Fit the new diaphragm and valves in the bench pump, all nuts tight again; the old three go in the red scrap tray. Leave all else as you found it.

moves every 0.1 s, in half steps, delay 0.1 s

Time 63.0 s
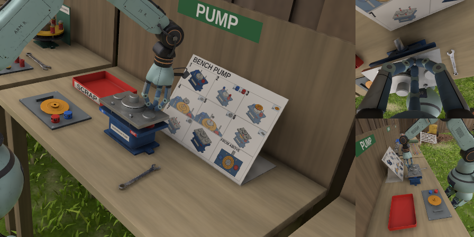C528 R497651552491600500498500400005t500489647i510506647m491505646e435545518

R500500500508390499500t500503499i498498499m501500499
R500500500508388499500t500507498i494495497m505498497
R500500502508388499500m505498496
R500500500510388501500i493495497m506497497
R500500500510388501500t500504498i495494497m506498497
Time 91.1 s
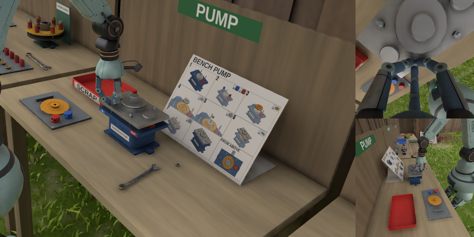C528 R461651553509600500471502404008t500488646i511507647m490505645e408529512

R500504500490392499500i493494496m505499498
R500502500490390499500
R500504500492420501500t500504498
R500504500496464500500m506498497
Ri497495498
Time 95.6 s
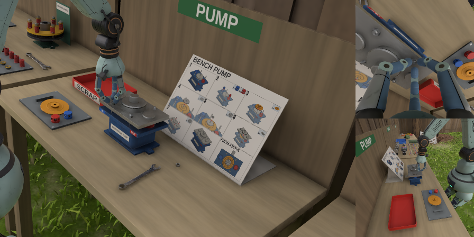C528 R461649553509600500434506575015t500485647i513507647m487507646e407528511

R500500500510610501500
R500500500510610499500
R500500500510612499500
R500500500510612501500
R500500500512612501500
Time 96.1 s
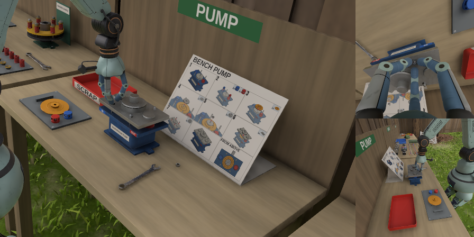C528 R461649553509600500541497591015t500485647i513507647m486507646e407528511

R500500500512612501500
R500500500510612501500
R500500500510612501500
R500502500510612499500
R500502500510610499500
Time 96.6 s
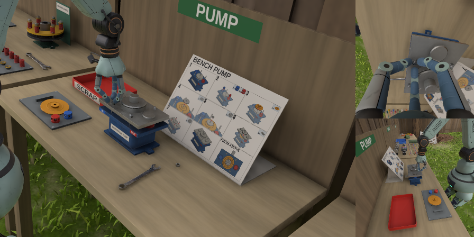C528 R461649553509600500598492520015t500485647i513507647m486507646e407528511

R500500500512610501500
R500500500512612501500
R500502498510612499500
R500504500510610499500
R500504500510610501500
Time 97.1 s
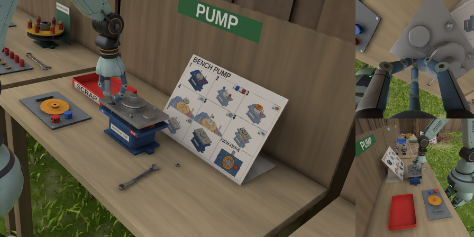C528 R461650553509600500558495419015t500485647i513507647m486507646e407528511

R500504500510606501500
R500508500508582499500
R500512500506552499500
R500508500502526500500
hold
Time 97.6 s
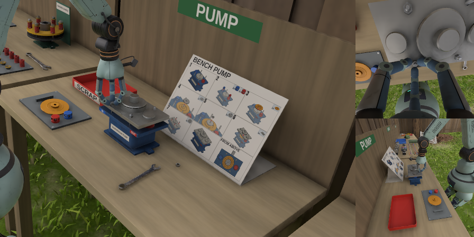C528 R461651553509600500508499400014t500485647i513507647m487507646e408528512

hold
Rm499500501
R502504500500498500500t500505500i496498500m503498501
R502504502500490500500
R502504502498482500500t500505500i498499500m503498501
R500504500498474500500t500501499i498499499m501500500
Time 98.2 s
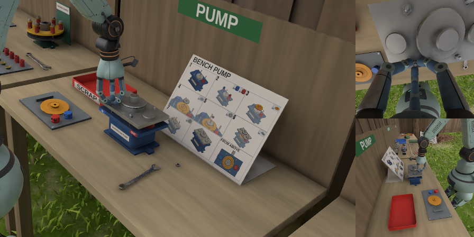C528 R461651553509600500516499401010t500488647i512508647m489506647e408528512

R500504500496460500500t500504498i494496497m504498498
R500504500494430499500i493494496m505498497
R500504500490404499500
R500504500488390499500t500505498i497493497m506499497
R500506500488386501500
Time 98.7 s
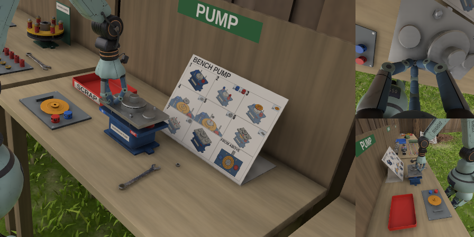C528 R461651553509600500579492440008t500489647i510507646m490505646e408528512

R500504500490384501500
R500504500490386501500
R500504502488386499500
R500504502488386499500
R500504502488386501500
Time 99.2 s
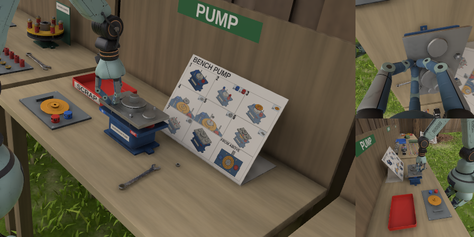C528 R461651553509600500595491529008t500489646i510507646m489506646e408528512

R500504502488384501500
R500504502490386501500
R500504502490386501500
R500504502490386499500i498495499
R500506502488384499500
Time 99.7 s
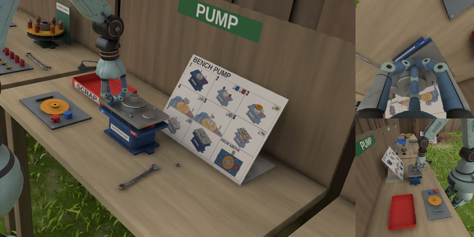C528 R461651553509600500522498597007t500488647i509506646m490505645e408528512

R498506500488386499500
R498506500488386501500
R498506500488386501500
R500506500488386501500
R498506500490386499500
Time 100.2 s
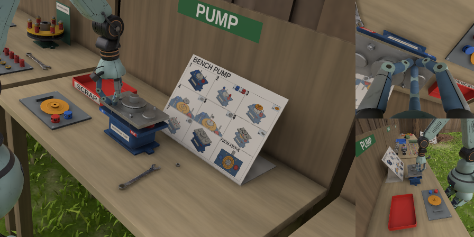C528 R461651553509600500427507568007t500488647i510505646m491505645e408528512

R498506500490386499500
R498504500488384501500
R500506500488384501500m503500499
R500506500488386499500
R498506500490394499500
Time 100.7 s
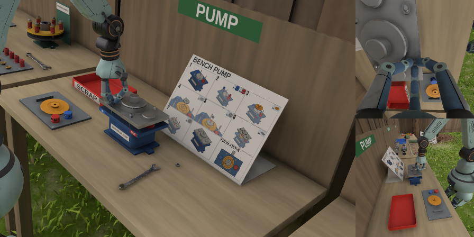C528 R461651553509600500405509471007t500488647i511505646m491505645e408528512

R500506500494432501500
R500506500498474500500
Rt500506497i496498498m501498500
hold
R500504500t500505498i497498499m501499500
R500500500500504502500t500501500i499499500m501500500
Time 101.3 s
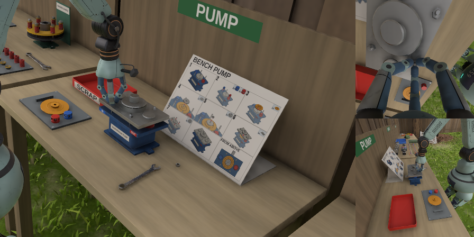C528 R461651553509600500417508444007t500488647i511505646m491505645e408528512

R498494500502518502500t500498500i501500500m500501499
R498494500504554500500t500497500i502501500m498502500
R498494500508590499500m498501500
R500496500510606501500t500498500i502502500m498501501
R500496500510612501500i501502500m498501501
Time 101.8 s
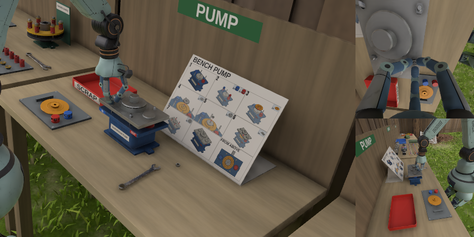C528 R461649553509600500400509500012t500485647i513506647m490507645e407528511

R500498500510614501500m498501501
R500498500510612499500i500501500m498501501
R500500500510610499500
R500500500512610501500
R500500500512612501500
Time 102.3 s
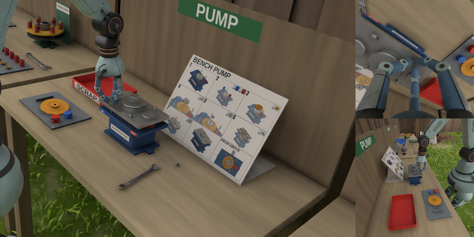C528 R461649553509600500451504587014t500485647i514507647m488508646e407528511

R500500500510610501500
R500500500510612501500
R500500500510612501500
R500500500510610499500
R500500500510610499500
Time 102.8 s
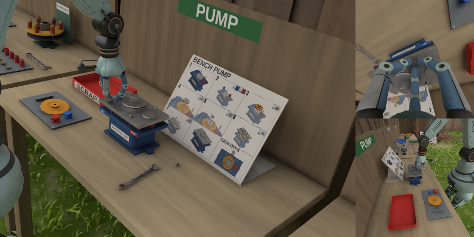C528 R461649553509600500541497591014t500485647i514507647m488508646e407528511

R500500500512612501500
R500500500512612501500
R500502500510612501500
R500500500510612501500
R500500500510612499500
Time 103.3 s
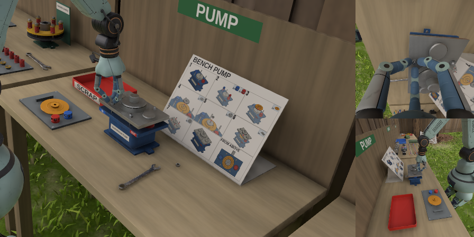C528 R461649553508600500600492499014t500485647i514507647m488508646e407528511

R500500500510610499500
R500502500512612501500
R500504500512610501500
R500506500510612499500
R500506500510606499500
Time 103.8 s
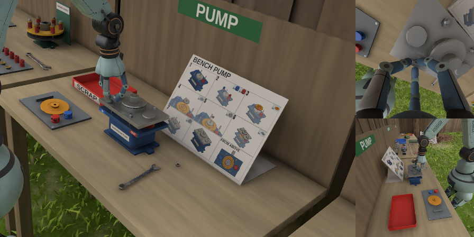C528 R461649553509600500558495419014t500485647i514507647m488508646e407528511

R500508500508580501500
R502510500504552502500
R502508500502526500500
Rm499500500
hold
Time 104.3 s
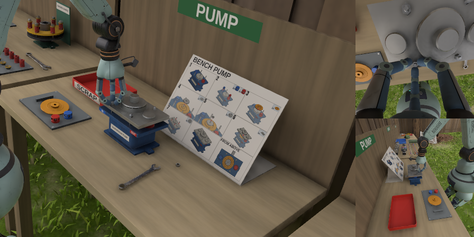C528 R461651553509600500507499400014t500485647i513507646m488508646e408528512

Rm498500501
Rt500505500i496498500m502498501
R500502500498492500500
R500502500498482500500t500505500i498499500m503498501
R500504500498472500500t500500499i500500499m504497500
R500504500496460500500t500504498i495497497m504498498
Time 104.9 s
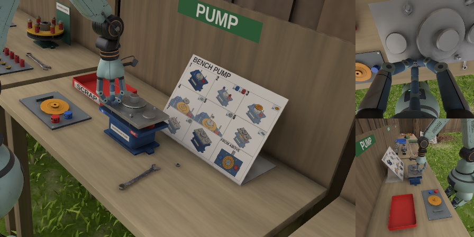C528 R461651553509600500519498402010t500488647i513508647m490506647e408528512

R500504500494432499500t500506497i492495496m505498497
R502504502492402499500i494494497
R502504500488388499500t500505498i496493497
R500504500488386501500i497492498m506499497
R500504500488386501500
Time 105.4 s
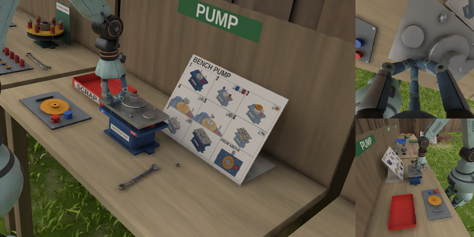C528 R461651553509600500579492440009t500489647i510508646m489506647e408528512

R500504500490386501500
R500504502490384501500
R500504502488386499500
R500504502488386499500
R500504502490386499500
